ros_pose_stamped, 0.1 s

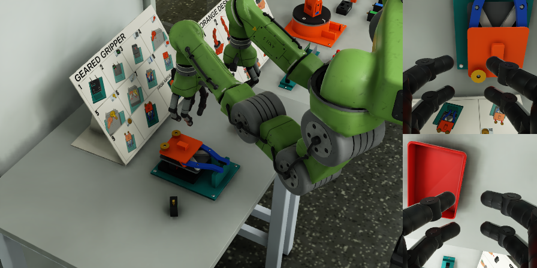R 510 -276 983, 0 0 -100, 97 23 0, 24, tips 18 -22 144, 18 19 143, -18 19 143, -18 -19 143. L 560 -71 1009, 0 0 -100, 6 100 0, 32, tips 18 24 147, 18 -24 147, -18 -24 147, -18 24 147. Base. Camera -109 1068 2130, 36 -65 -67, -88 -48 0
right_pose: {position: {x: 0.5098, y: -0.2763, z: 0.9829}, orientation: {x: -0.620, y: -0.784, z: -0.001, w: 0.003}}
right_gripper: {position: 0.0244}
right_thumb: {thumb_x: 0.0184, thumb_y: -0.0216, thumb_z: 0.1438}
right_index: {index_x: 0.0184, index_y: 0.0188, index_z: 0.1430}
right_middle: {middle_x: -0.0184, middle_y: 0.0188, middle_z: 0.1430}
right_ring: {ring_x: -0.0184, ring_y: -0.0188, ring_z: 0.1430}
left_pose: {position: {x: 0.5600, y: -0.0706, z: 1.0085}, orientation: {x: -0.029, y: -1.000, z: 0.002, w: 0.002}}
left_gripper: {position: 0.0319}
left_thumb: {thumb_x: 0.0184, thumb_y: 0.0236, thumb_z: 0.1471}
left_index: {index_x: 0.0184, index_y: -0.0243, index_z: 0.1469}
left_middle: {middle_x: -0.0184, middle_y: -0.0243, middle_z: 0.1469}
left_ring: {ring_x: -0.0184, ring_y: 0.0243, ring_z: 0.1469}
base: {forward: 0.0000, left: 0.0000, turn_left: 0.000}

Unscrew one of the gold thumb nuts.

right_pose: {position: {x: 0.5099, y: -0.2764, z: 0.9829}, orientation: {x: -0.620, y: -0.784, z: -0.001, w: 0.003}}
right_gripper: {position: 0.0291}
right_thumb: {thumb_x: 0.0184, thumb_y: -0.0276, thumb_z: 0.1468}
right_index: {index_x: 0.0184, index_y: 0.0278, index_z: 0.1470}
right_middle: {middle_x: -0.0184, middle_y: 0.0278, middle_z: 0.1470}
right_ring: {ring_x: -0.0184, ring_y: -0.0278, ring_z: 0.1470}
left_pose: {position: {x: 0.5656, y: -0.0692, z: 1.0037}, orientation: {x: -0.279, y: -0.960, z: 0.001, w: 0.003}}
left_gripper: {position: 0.0028}
left_thumb: {thumb_x: 0.0184, thumb_y: 0.0046, thumb_z: 0.1391}
left_index: {index_x: 0.0184, index_y: 0.0027, index_z: 0.1359}
left_middle: {middle_x: -0.0184, middle_y: 0.0027, middle_z: 0.1359}
left_ring: {ring_x: -0.0184, ring_y: -0.0027, ring_z: 0.1359}
